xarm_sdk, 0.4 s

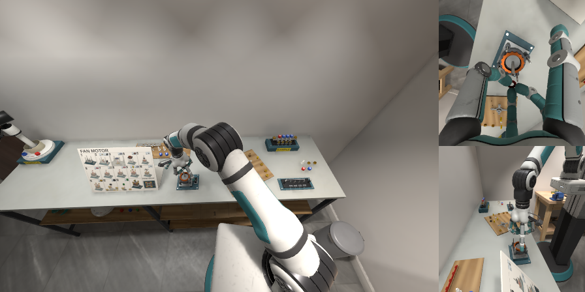R 480 472 1016, 0 -1 -100, 95 -31 0, 12, tips 0 -13 132, 95 -31 143, 8 11 132, -9 12 132, -90 -29 145. Base. Camera 19 200 1808, 64 7 -76, 12 -99 0
arm.set_servo_cartesian([480.4, 471.6, 1015.6, -179.9, 0.4, 72.1])
arm.set_gripper_position(64)
arm.move_thumb(0.0, -13.4, 131.7)
arm.move_index(95.1, -30.8, 143.0)
arm.move_middle(8.0, 11.2, 131.7)
arm.move_ring(-8.6, 11.8, 131.7)
arm.move_little(-89.9, -29.4, 144.8)
base.move(0.0, 0.0, 0.0)

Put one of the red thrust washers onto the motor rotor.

arm.set_servo_cartesian([480.5, 474.7, 1003.2, -179.9, 0.1, 72.1])
arm.set_gripper_position(0)
arm.move_thumb(0.0, -5.1, 125.3)
arm.move_index(94.8, -30.7, 143.2)
arm.move_middle(3.0, 4.3, 125.7)
arm.move_ring(-3.6, 4.9, 125.7)
arm.move_little(-90.0, -29.7, 145.0)
base.move(0.2, 0.2, 0.0)
